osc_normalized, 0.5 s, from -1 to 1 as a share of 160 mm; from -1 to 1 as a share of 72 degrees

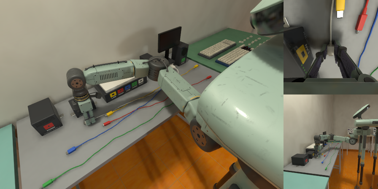R 685 294 20, 1 8 -100, -100 7 0, 20. Base. Camera 136 326 591, 62 -41 -67, -60 -80 -6

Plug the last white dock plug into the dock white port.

[0.004, -0.246, 0.411, -0.004, 0.006, -0.213, 1.00, 0.000, 0.000, 0.000]
